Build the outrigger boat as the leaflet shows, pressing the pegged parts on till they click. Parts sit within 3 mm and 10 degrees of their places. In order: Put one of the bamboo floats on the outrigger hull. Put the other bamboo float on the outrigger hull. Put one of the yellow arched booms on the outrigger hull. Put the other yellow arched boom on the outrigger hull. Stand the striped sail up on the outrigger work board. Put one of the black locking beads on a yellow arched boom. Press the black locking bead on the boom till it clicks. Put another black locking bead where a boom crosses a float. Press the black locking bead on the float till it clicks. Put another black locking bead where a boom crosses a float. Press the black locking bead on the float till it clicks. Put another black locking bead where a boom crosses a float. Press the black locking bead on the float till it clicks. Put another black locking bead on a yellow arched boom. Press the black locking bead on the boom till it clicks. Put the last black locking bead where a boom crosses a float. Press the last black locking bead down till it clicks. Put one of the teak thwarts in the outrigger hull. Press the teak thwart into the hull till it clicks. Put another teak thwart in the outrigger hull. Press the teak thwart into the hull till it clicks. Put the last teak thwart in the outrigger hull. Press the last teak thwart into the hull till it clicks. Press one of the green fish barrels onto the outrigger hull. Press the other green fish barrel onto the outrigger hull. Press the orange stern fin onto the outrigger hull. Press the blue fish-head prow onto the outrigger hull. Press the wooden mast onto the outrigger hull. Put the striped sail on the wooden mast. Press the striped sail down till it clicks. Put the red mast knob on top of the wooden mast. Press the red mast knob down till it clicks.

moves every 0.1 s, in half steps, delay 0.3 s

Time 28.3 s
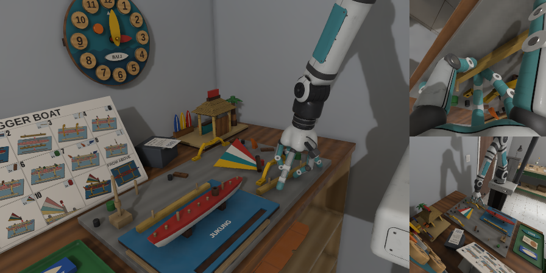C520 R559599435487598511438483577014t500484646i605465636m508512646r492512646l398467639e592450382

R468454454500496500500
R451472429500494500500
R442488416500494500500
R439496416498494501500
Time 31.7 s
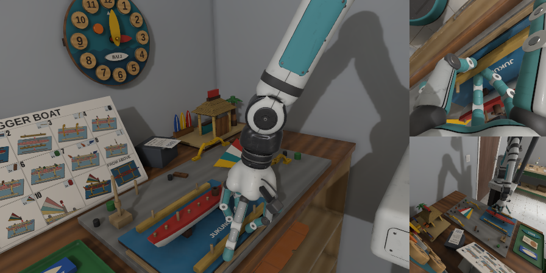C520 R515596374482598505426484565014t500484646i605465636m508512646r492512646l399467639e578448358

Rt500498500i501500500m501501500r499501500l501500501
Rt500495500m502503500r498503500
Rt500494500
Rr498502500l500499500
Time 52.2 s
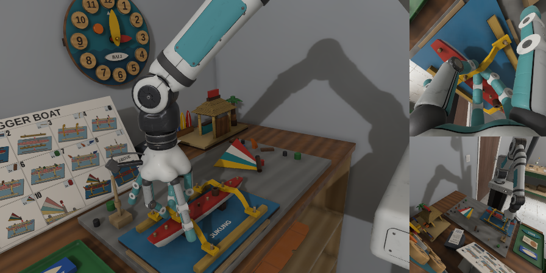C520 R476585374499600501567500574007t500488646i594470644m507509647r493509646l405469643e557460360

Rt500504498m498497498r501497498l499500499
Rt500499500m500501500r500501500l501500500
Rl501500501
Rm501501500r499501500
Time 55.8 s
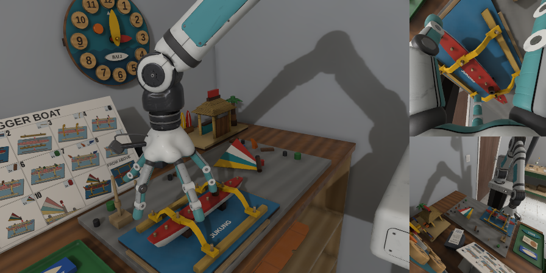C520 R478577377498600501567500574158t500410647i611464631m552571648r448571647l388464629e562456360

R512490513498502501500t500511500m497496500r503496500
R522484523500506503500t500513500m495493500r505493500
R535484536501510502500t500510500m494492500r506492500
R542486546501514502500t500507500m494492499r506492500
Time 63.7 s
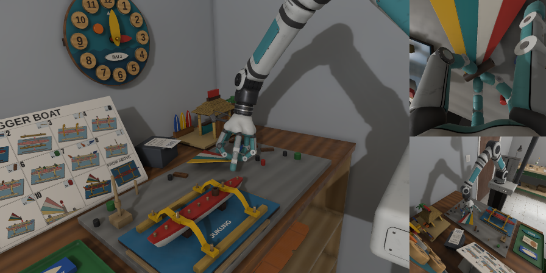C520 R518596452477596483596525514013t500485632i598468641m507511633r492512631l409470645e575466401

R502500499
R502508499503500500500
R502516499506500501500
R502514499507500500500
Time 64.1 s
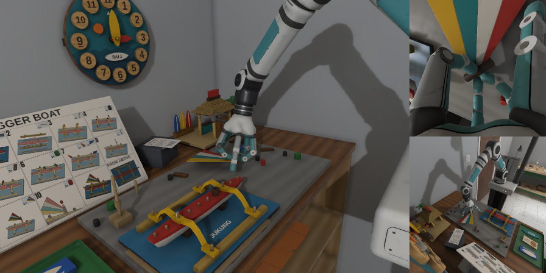C520 R518596452477596483596525514013t500485631i598468641m507511634r491513632l409470645e575466401

R502508499509500498500
R502504499509500498500
R502502499507500500500
R502500499507500500500
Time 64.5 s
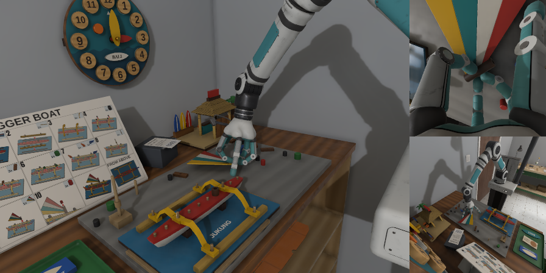C520 R518599452478597487596524515013t500485631i598468641m507511634r491513632l409470645e574467401

R502500499507500500500
R502502499509500498500
R503502500509500498500
R502506499
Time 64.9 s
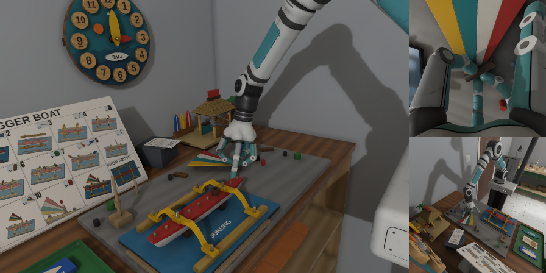C520 R518600452479597493596522517013t500485631i598468641m507511634r491513632l409470645e574466399

R502510499503500500500t500506495m502492496
R502508499
hold
hold
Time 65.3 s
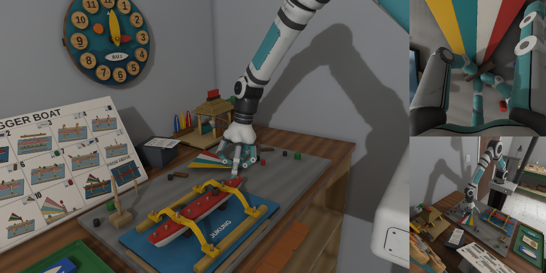C520 R518601452480598497596521518013t500485631i598468641m507511634r491513632l409470645e573465398

Rt500504496m500495497
Rt500501499m500498499r500499500
Rt500499500i501500500m500501500r500501500
Rm501501500
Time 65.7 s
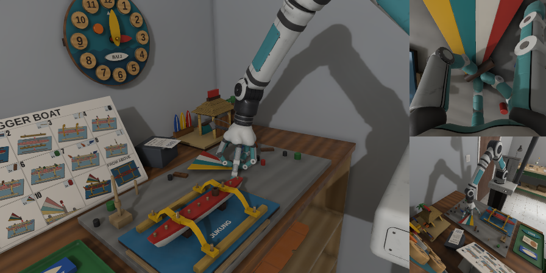C520 R518602452479598498596521518014t500485631i598468641m507511634r491513632l409470645e573466398

Rt500499500r499501500
Rt500498500m501502500r499502500
Rt500496500i499500501m502503500r497503500
Rt500493500i505498497m505507499r496506500l493498496
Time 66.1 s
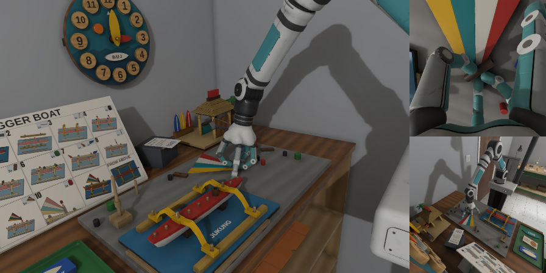C520 R518602452479598498596521518015t500484631i598468641m508512634r491514632l409470645e573466398

Rt500494501i509497493m506507499r496504500l488496492
Ri510497492m504505499l484495489
Rt500499501i507498494m502502500l486496489
Rl490497492
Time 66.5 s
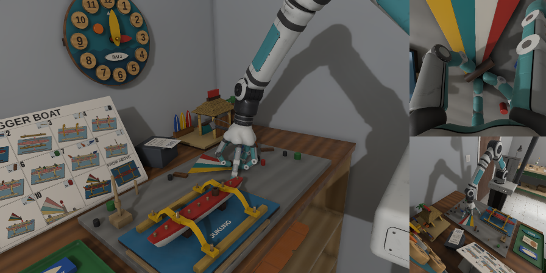C520 R518602452479598498596521518025t500479631i601467640m510516633r488517632l406469643e573466398

Rl494498495
Ri504498496l496499497
hold
Rl499500499
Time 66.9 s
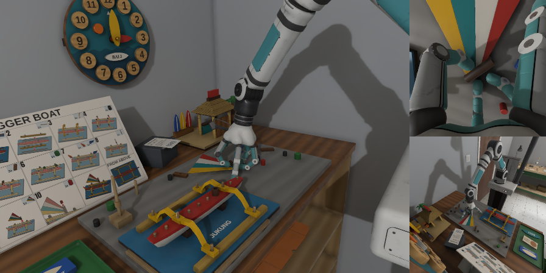C520 R518602452479598498596521518031t500477632i605466636m513519633r487519632l390464632e573466398

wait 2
R503496500l498499498
R503490500
R503478500
R506466501l499500499
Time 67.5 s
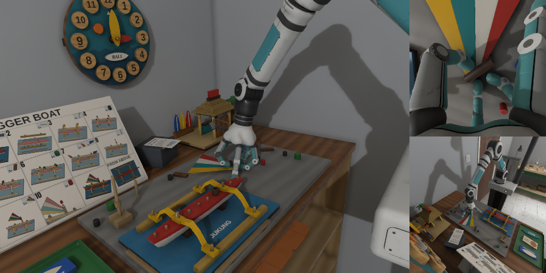C520 R518602452479598498596521518031t500477632i604466637m513519633r487519632l389464631e573466398

R512458503
R520456510
R524468515l499499499
R522482513l498499498
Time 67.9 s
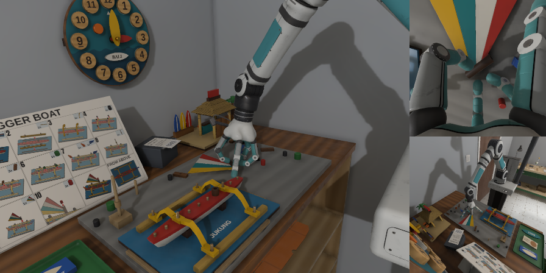C520 R518598452479598498596521518031t500477632i604466637m513519633r487519632l387463629e574464397

R513494508
R507498502l499500499
hold
hold
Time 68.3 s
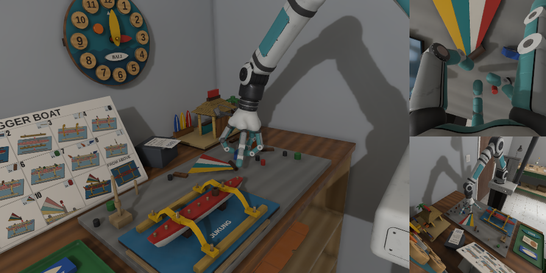C520 R523591455479598498596521518031t500477632i604466637m513519633r487519632l388463630e578460395

Rt500499501i507498494r499500501
Rt500492507i504499497m505506506r495506507l504501503
Rt500473515i495502504m517522516r483523516l512504510
Rt500449516i484505510m530540516r471541516l521507515
Rt500448508i480507511m531542508r470542508l523507514
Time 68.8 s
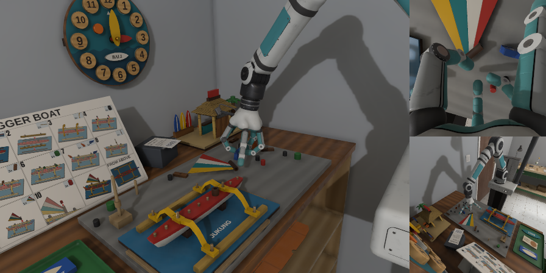C520 R523591455479598498596521518031t500477633i605466636m513519633r486519632l387463629e579460395

Rt500459499m525534499r475534499
Ri492503503m514519496l509503504
hold
hold
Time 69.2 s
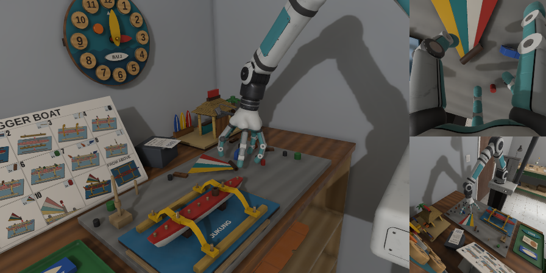C520 R523591455479598498596521518119t500431651i593469644m539554650r461554650l405469643e579460395

R503490500499502498500t500505500i498501501m499499500r501499500l503501501
R503480500500504497500t500510500i495502500m497496500r503496500l506502500
R503476500500504497500t500512500i491503500m495493500r505493500l509503500
R506478501500506497500t500510500i490503500m494492500r506492500l510503500
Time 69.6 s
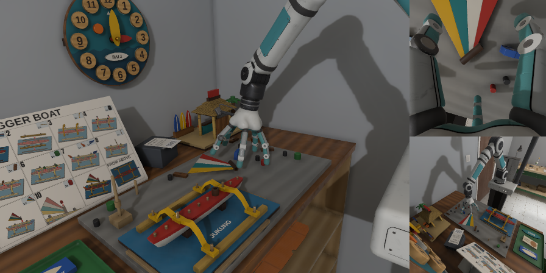C520 R523591455479598498596521518158t500410647i586472646m553572647r447572647l414472646e579460395

R512478506500508493500i490503500m494492500r506492500l510503500
R520478510500510490500t500505500i490503500m494491500r506492500l510503500
R524476515500514490500i489503500m494491500r506492500l510503500
R526476515500514490500t500504500i490503500m494491500r506492500l510504500
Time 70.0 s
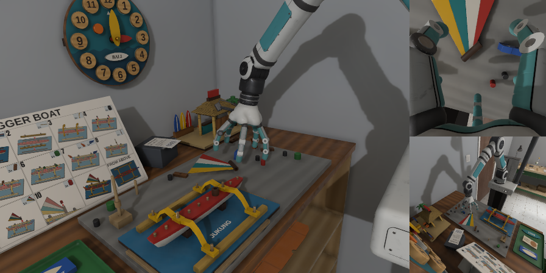C520 R524587455481598498597519514143t500423647i577475647m548565647r452565647l423475647e580459393

R528484517500514490500t500506500i490503500m493491500r506492500l511504500
R529492515500512490500t500507500i489504500m493491500r506492500l511504500
R530498517500512490500t500508500i489504500m493491500r506491500l511503500
R530500517501512492500t500508500i489504500m493491500r506491500l511503500
